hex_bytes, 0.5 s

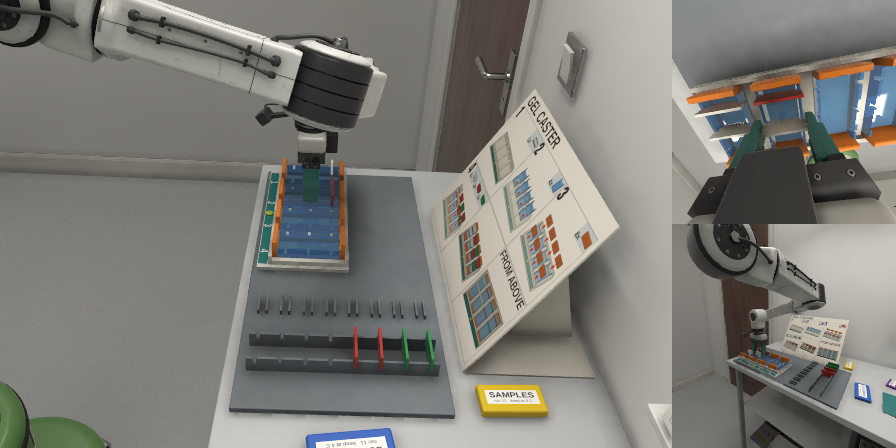R -17 646 1062, 0 100 -1, 0 -1 -100, 59. Base. Camera 707, 3 57 82, 100 -5 0

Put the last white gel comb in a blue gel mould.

7F87F886D8008008007AF800800800
